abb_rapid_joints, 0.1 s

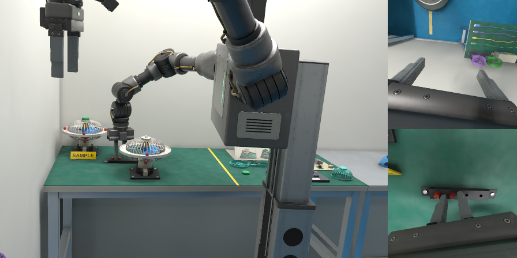R joints 90 58 -126 81 -54 5 2, 483 -535 837, 0 0 -100, -92 -39 0, 22. L joints -30 147 39 89 -84 47 126, 497 392 1292, 0 0 -100, 0 100 0, 110. Torso joints 790. Base. Camera 300 1204 1368, -8 -97 -22, -100 6 7
T_ROB_R: MoveAbsJ [89.9,57.9,-126.4,81.0,-53.9,5.2,2.2], vmax, fine, tool0;
T_ROB_R: g_MoveTo 21.8;
T_ROB_L: MoveAbsJ [-29.8,147.0,39.3,88.9,-84.0,46.8,125.8], vmax, fine, tool0;
T_ROB_L: g_MoveTo 110.0;
Set_torso [789.9];
Set_base [0.0,0.0,0.0];

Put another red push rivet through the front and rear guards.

T_ROB_R: MoveAbsJ [88.8,57.5,-126.3,80.4,-53.1,5.2,2.1], vmax, fine, tool0;
T_ROB_R: g_MoveTo 0.0;
T_ROB_L: MoveAbsJ [-29.8,146.9,39.3,89.0,-84.0,46.8,125.9], vmax, fine, tool0;
